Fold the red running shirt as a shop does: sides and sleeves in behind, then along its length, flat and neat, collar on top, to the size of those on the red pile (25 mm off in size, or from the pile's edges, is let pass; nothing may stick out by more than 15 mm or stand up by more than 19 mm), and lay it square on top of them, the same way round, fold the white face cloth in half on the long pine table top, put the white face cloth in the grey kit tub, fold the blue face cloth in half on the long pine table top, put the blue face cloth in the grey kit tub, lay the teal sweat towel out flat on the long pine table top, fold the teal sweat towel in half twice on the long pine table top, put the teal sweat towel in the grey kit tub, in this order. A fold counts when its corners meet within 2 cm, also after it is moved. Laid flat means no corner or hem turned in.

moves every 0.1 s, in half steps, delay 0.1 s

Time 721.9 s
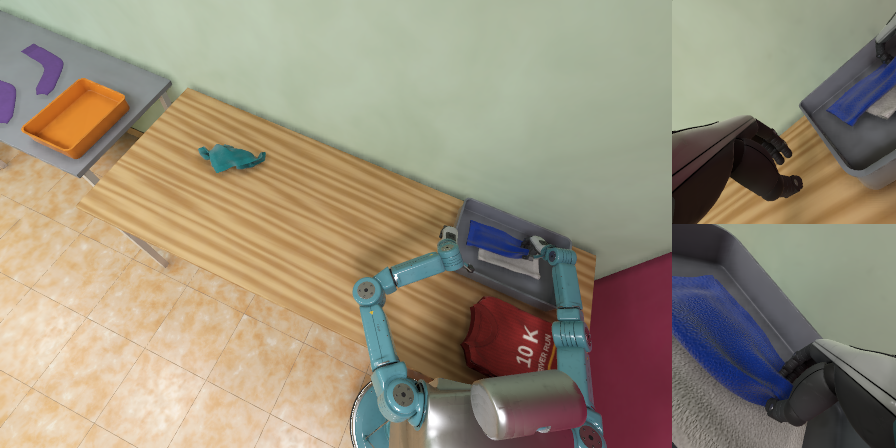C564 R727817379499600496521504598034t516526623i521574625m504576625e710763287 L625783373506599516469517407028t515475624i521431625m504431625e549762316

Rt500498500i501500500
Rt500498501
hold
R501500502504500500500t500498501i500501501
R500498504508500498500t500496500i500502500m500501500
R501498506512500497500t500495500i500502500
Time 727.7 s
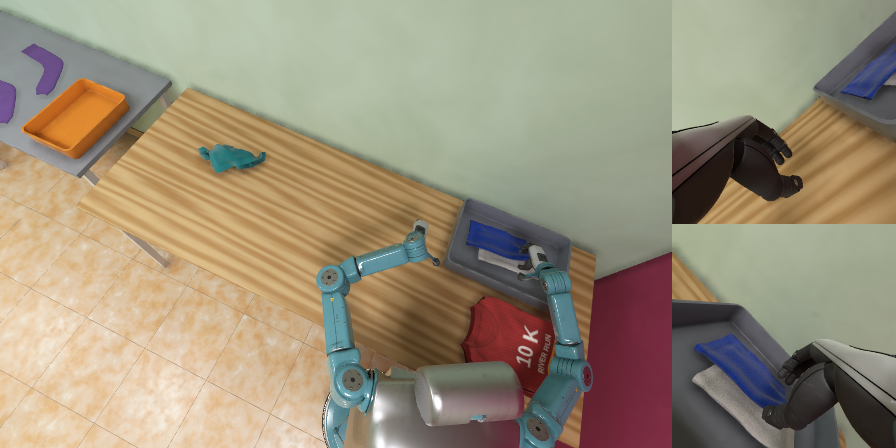C564 R703789361505598520527479594043t515518624i521576625m504576625e707771261 L599783378506599516464517408028t515475624i521431625m504431625e521762325

B496567486
B496569485
B497571484
B497572484
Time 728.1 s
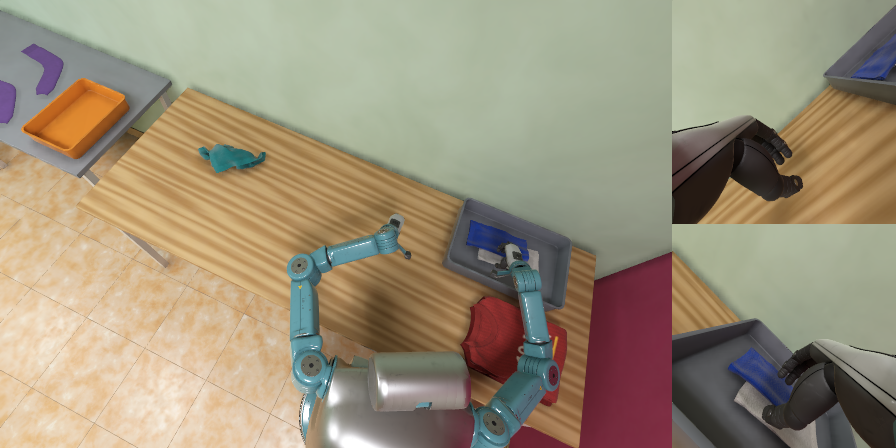C564 R678789362506598520531479593043t515518624i521576625m504576625e681771261 L575783384507599516460517410028t515475624i521431625m504431625e497762334

B496571485
B496570485
B497569485
B497568485
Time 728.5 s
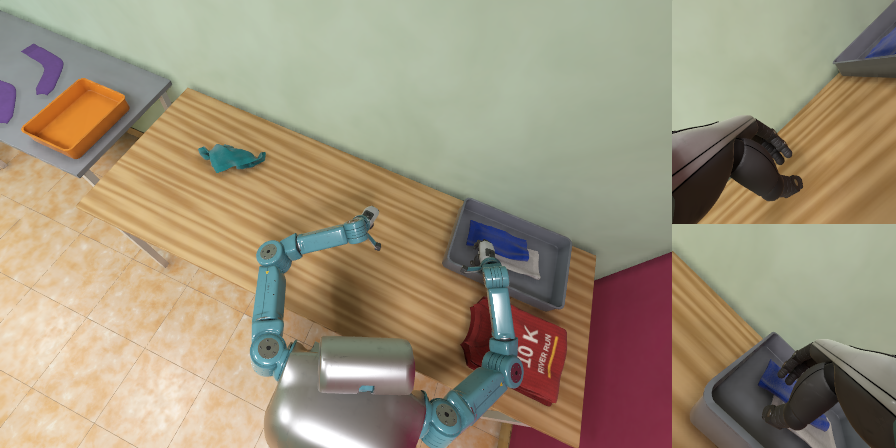C564 R654789364507598520536479591043t515518624i521576625m504576625e652771263 L552783390508599515455517412028t515475624i521431625m504431625e472762344

B497565486
B497561487
B497557488
B497552488
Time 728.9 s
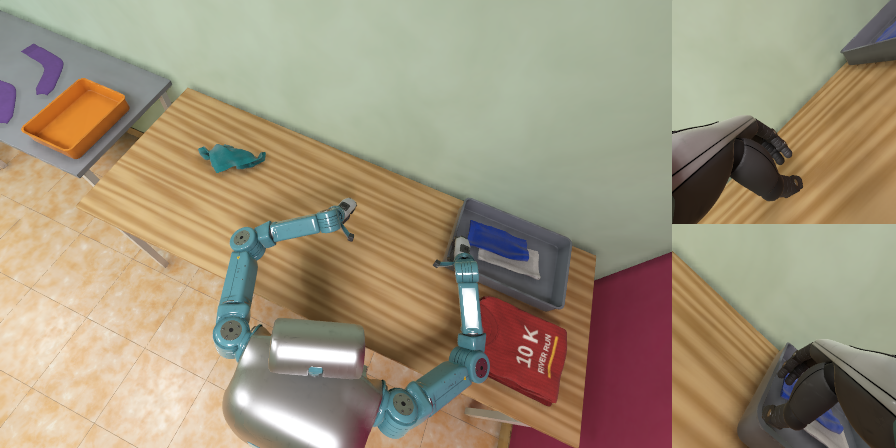C564 R635789366508598519539479590043t515518624i521576625m504576625e626771267 L535783397509599515452517414028t515475624i521431625m504431625e450762355

B497547489
B498541491
B498535493
B498529494
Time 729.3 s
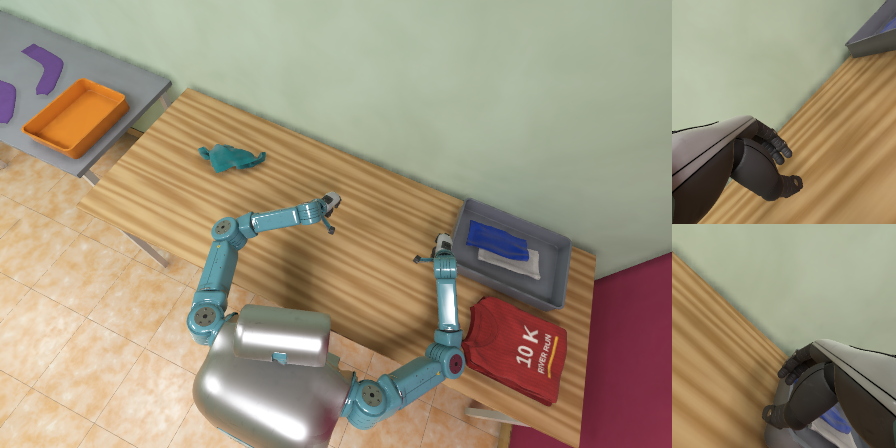C564 R618789369509598519542479588043t515518624i521576625m504576625e607771269 L519783403509599515449517416028t515475624i521431625m504431625e434762364

B499522495
B499515497
B500508498
B500504499
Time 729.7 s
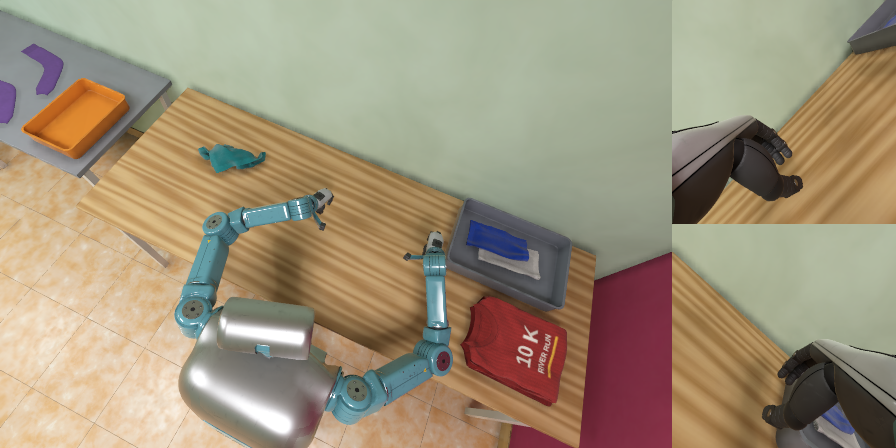C564 R612789371509598519543479588043t515518624i521576625m504576625e598771271 L512783406509599514448517416028t515475624i521431625m504431625e426762368

B500505499
B500511498
B500519496
B500526494
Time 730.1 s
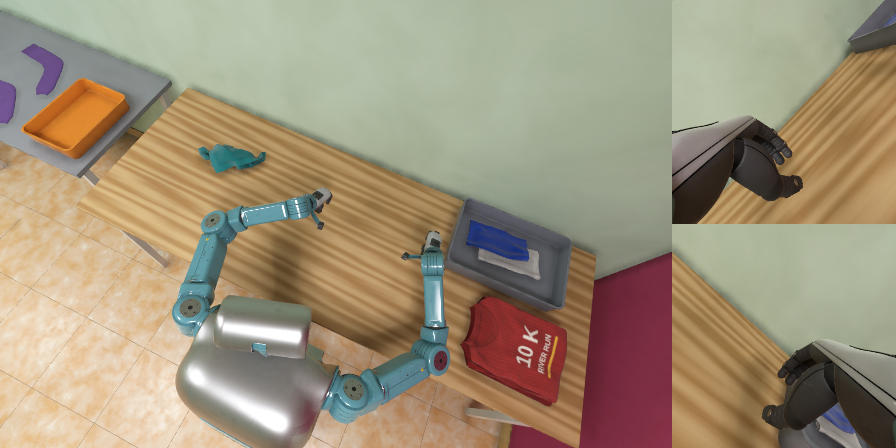C564 R611789371509598519544479587043t515518624i521576625m504576625e596771272 L511783406509599515448517417028t515475624i521431625m504431625e424762369

B500531493
B500537492
B500542491
B501547490
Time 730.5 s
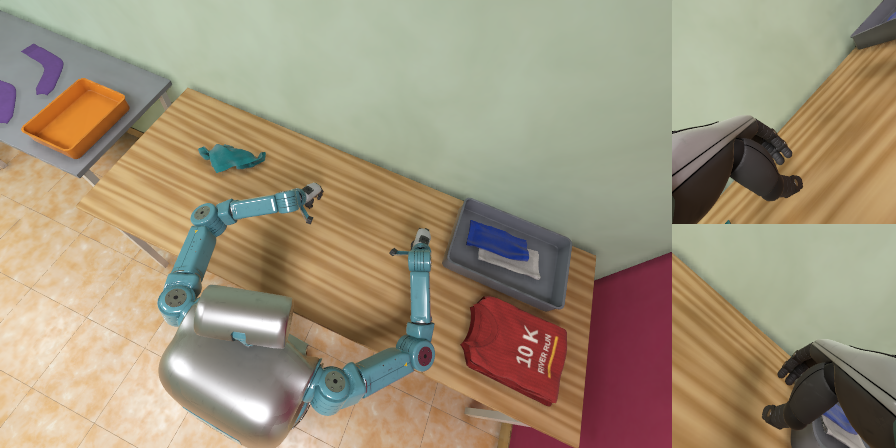C564 R599789374509598519546479586043t515518624i521576625m504576625e584771275 L501783412509599514446517418028t515475624i521431625m504431625e415762376

B501551489
B501556488
B501560487
B501563486
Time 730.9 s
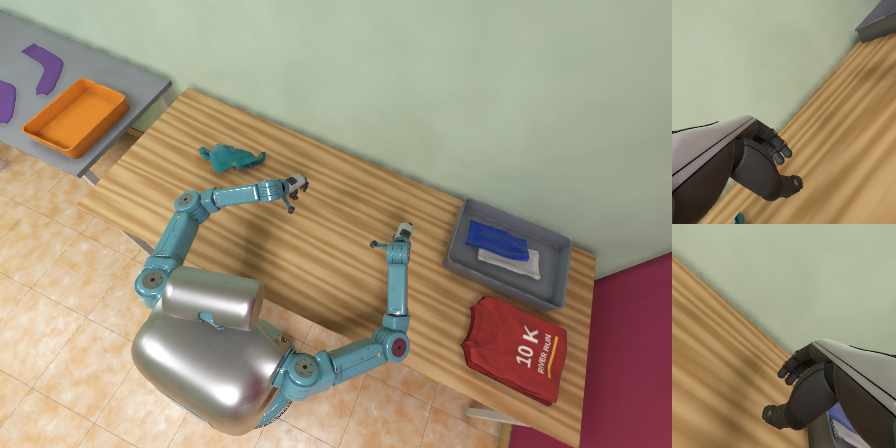C564 R585789379510598518548479585043t515518624i521576625m504576625e565771281 L488783420510599514443517419028t515475624i521431625m504431625e399762387

B501566485
B501568485
B501570485
B501572484
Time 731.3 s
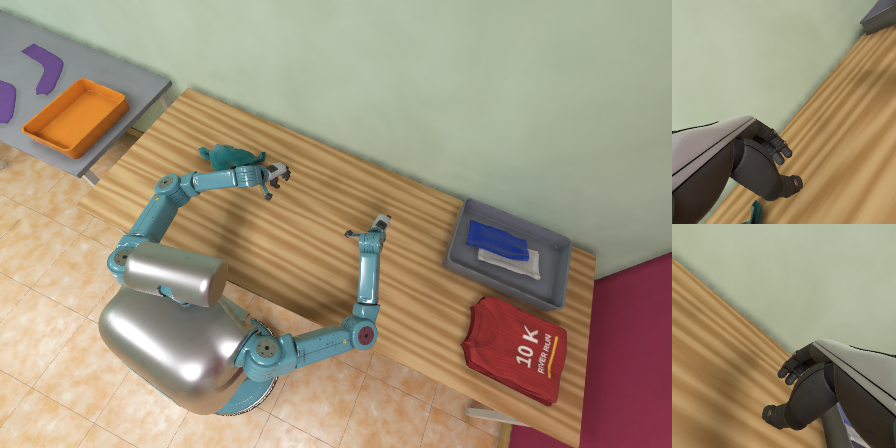C564 R565789386511598518552479583043t515518624i521576625m504576625e541771289 L470783432511599514440517422028t515475624i521431625m504431625e380762403

B501573484
B501573484
B501572484
B502571484
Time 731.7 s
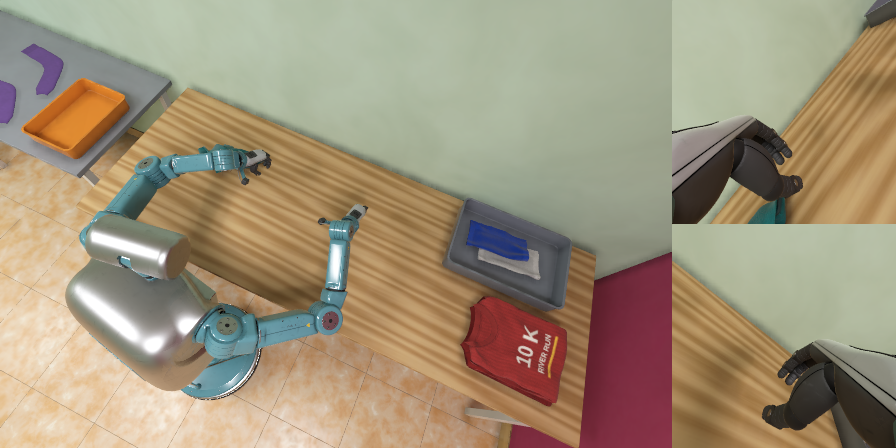C564 R541789397512598517556479580043t515518624i521576625m504576625e514771300 L448783447511599513436517425028t515475624i521431625m504431625e359762421

B502570485
B501568485
B501565485
B501562486
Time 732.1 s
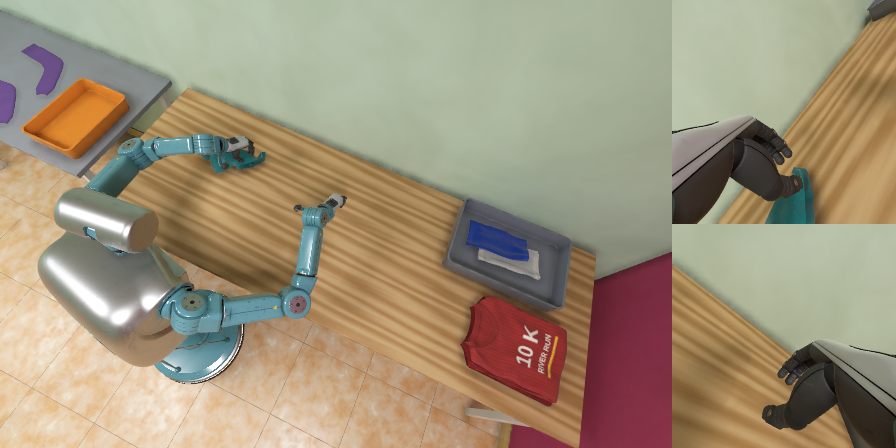C564 R520789407513598517560479577043t515518624i521576625m504576625e489771311 L430783462512599512432517429028t515475624i521431625m504431625e340762440

B501559487
B500555488
B500550489
B501545490
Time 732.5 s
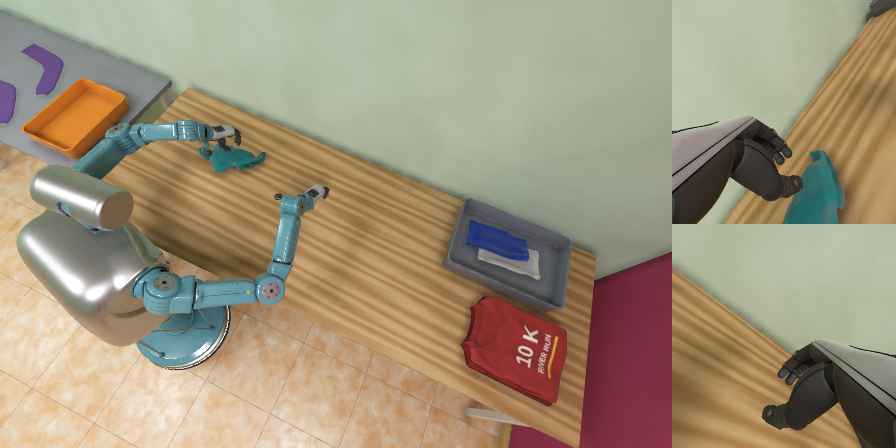C564 R504789416513598516563479575043t515518624i521576625m504576625e469771322 L416783474512599512429517431028t515475624i521431625m504431625e325762457

B501540491
B500535493
B500530494
B500523495
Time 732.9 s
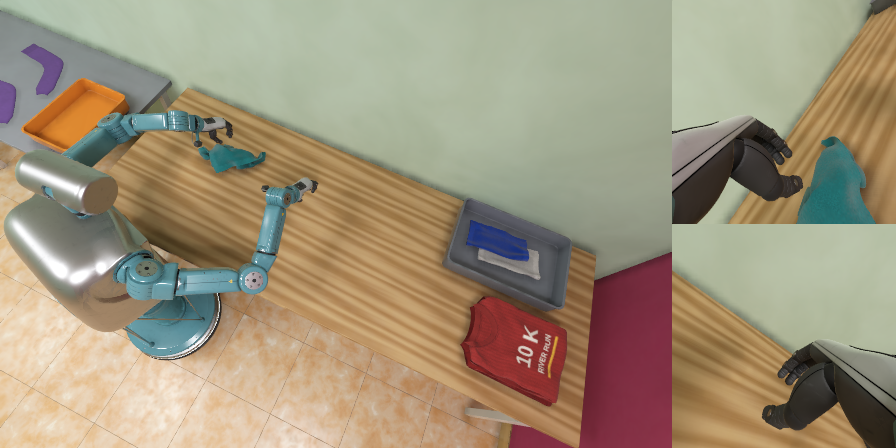C564 R493789422514598516565479573043t515518624i521576625m504576625e454771330 L407783483513599512428517433028t515475624i521431625m504431625e314762468

B500517496
B500511498
hold
hold
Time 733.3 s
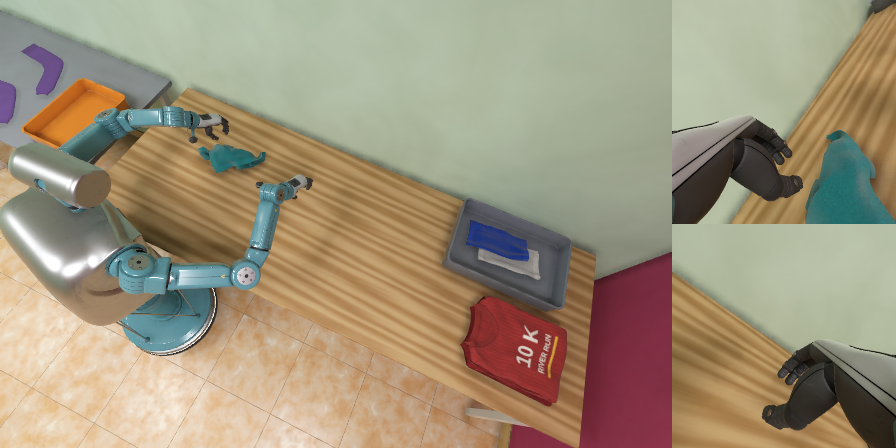C564 R489789425514598516566479572043t515518624i521576625m504576625e448771333 L403783486513599511427517434028t515475624i521431625m504431625e310762474

hold
hold
hold
hold
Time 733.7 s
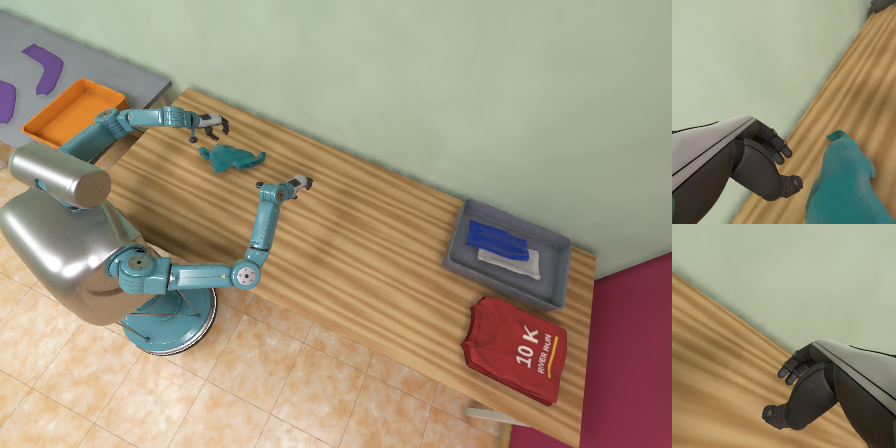C564 R489789425514598516566479572043t515518624i521576625m504576625e448771333 L403783486513599511427517434028t515475624i521431625m504431625e310762474

hold
R494500501t500495500i500505500m500505500 L498500501t500505500i500495500m500495500
R488500503502498499500t500491500i500510500m500509500 L498500504502502499500t500511500i500489500m500490500
R476502507 L495500508501504497500t500511500i500489500m500490500
R466500509503496498500 L494500513502508496500
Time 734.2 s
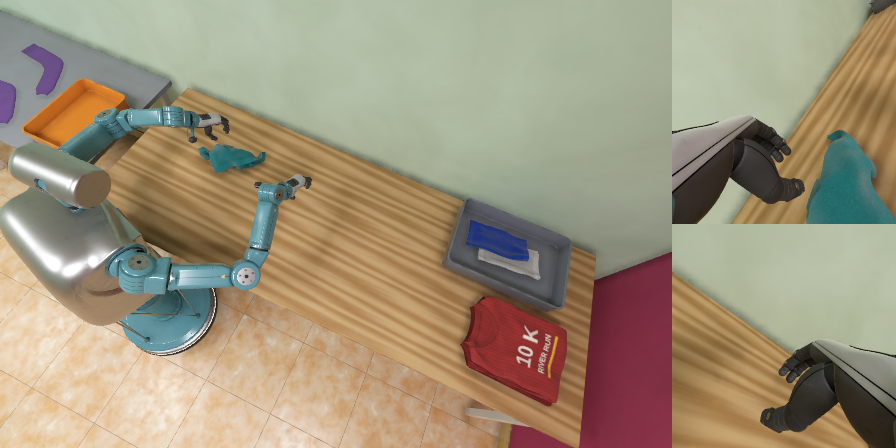C564 R487789425514598516565478573056t515512624i521583625m504583625e448771333 L403783487513598512427518435042t515482625i521424625m504424625e309762474

R451502516505494497500 L492502517501510495500m500497500
R442502516507494496500t500499500 L489502521503512493500
R428504520507492496500 L488502523505514492500
R418506524507490496500 L486502527504516491500
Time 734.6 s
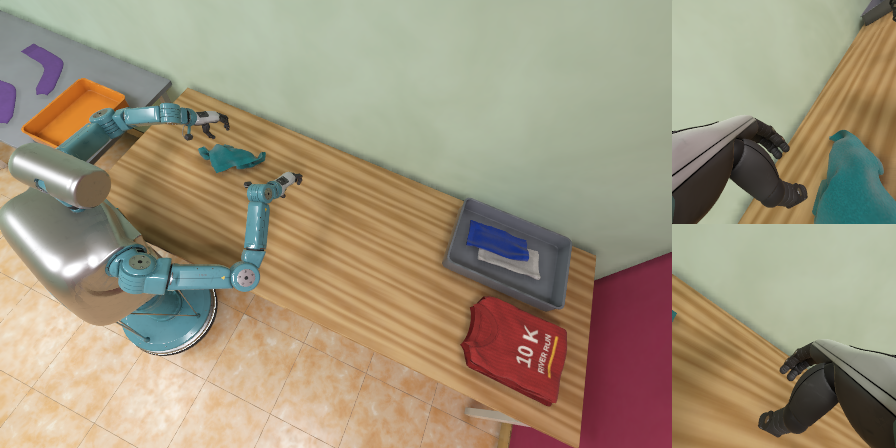C564 R477789429516596521562474574062t515509624i521586625m504585625e447774332 L401783490518598513423522441052t515486624i521420625m504420625e304763475

R409508527509490495500 L484504531505518490500
R403508529509490492500 L482506532505520490500
R401508530511488491500 L482506532506522487500
R404510528512488493500e484524517 L483506529506522487500
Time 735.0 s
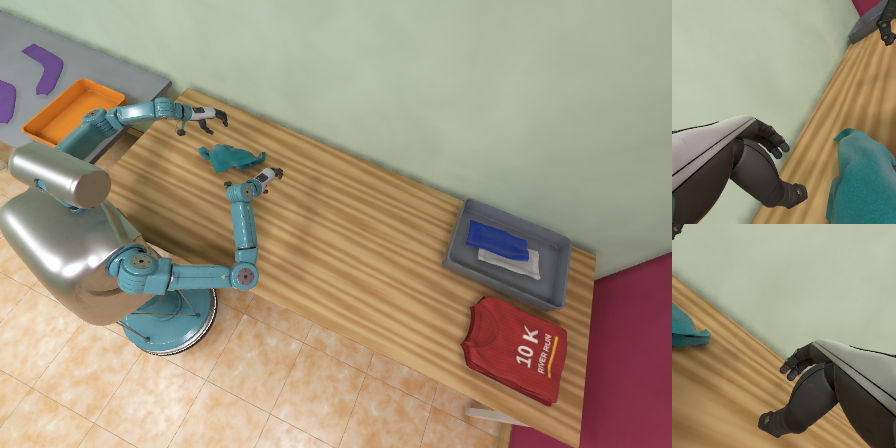C564 R457791435519594528554466577062t515508624i521586625m504585625e445780334 L398783497527595513417530453052t515486624i521420625m504420625e296765476

R411510526510488494500 L483508526506522487500
R418510526510486494500 L486508523506522487500
R422512526510486494500 L487510522507522489500
R427512523512488493500 L489510516505522490500
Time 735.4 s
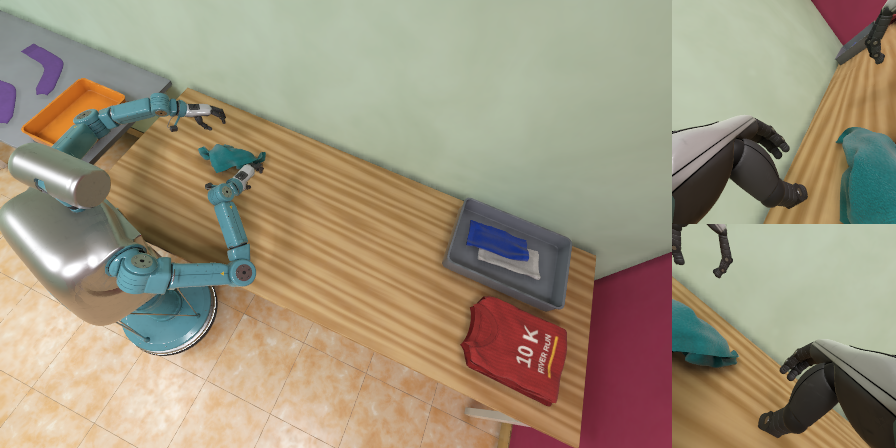C564 R439793441521590538545457578062t515508624i521586625m504585625e441785338 L395785502538592512414540468052t515486625i521420625m504420625e287767476

R434512522510488494500 L490510511504520488500
R439512523510488494500 L492510510504520488500
R444514523511488495500 L492514507502518492500
R447516521510488497500e485518509 L494516506502516492500
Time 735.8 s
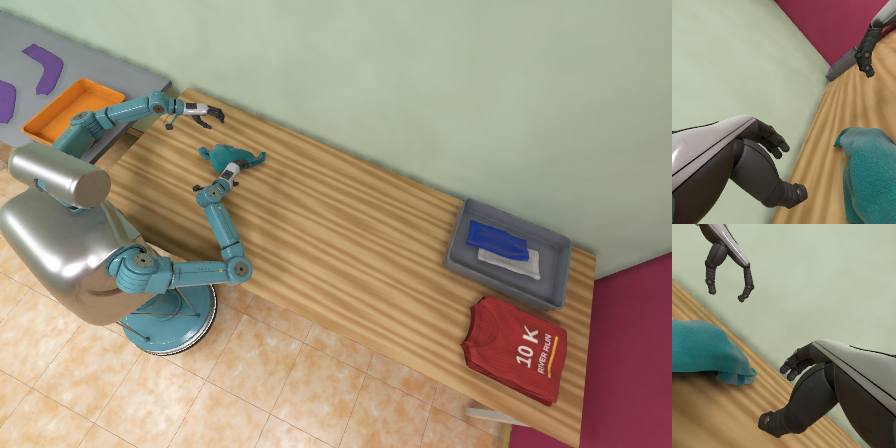C564 R425795446522586546536449578062t515508624i521586625m504585625e436791342 L394787504547588509414548483052t515486625i521420625m504420625e283769476

R449516519510488497500 L495520503500514493500
R450516518510488497500 L495520503499514491500
R452518517511488498500 L495524503499516491500e501518495
R454520516511488498500 L495526503502516492500
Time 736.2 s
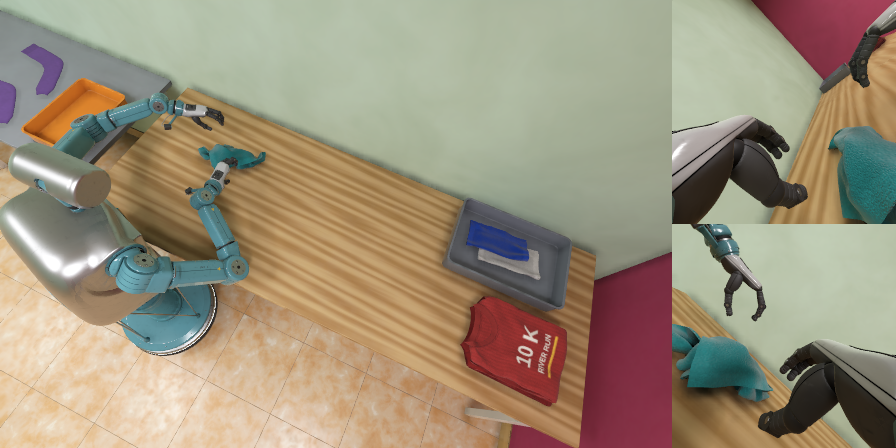C564 R414798450519582554528443577062t515508624i521586625m504585625e432796344 L393791505553585504416553492052t515486625i521420625m504420625e282772475

R457520517510488497500 L497530502502514492500
R461522517508486498500 L496532500499514491500
R463522516508486498500 L494532501499514491500
R466522514511488498500 L496534500500514493500
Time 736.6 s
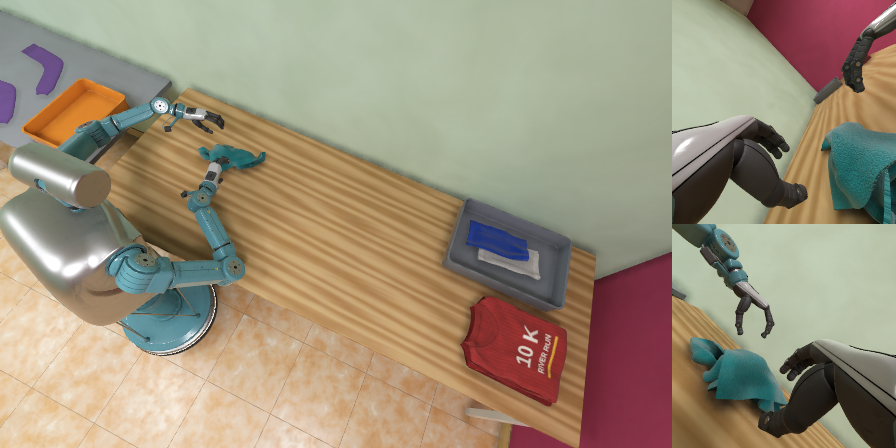C564 R405802454515578561520437575062t515508624i521586625m504585625e428800344 L392797505558581498419558501052t515486625i521420625m504420625e283778473

R472520512511490498500 L496534500501514495500
R478520511508490498500 L496532498501512495500
R484518508506492499500 L496526498501510495500
R489516505506494499500 L496522498500508496500
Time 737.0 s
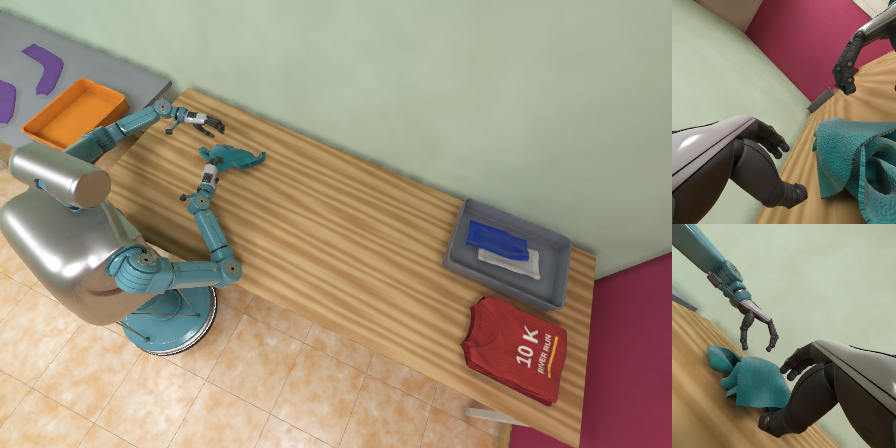C564 R399806457512573567513432572062t515508624i521586625m504585625e424804343 L391804505562579493422562509052t515486624i521420625m504420625e287783470

R493512504504494500500 L499518498500508496500
R496508505503496498500e503498498 L499516498501506497500
R497506502502496499500 L500512500
R498504501502498499500 L498506501500502500500
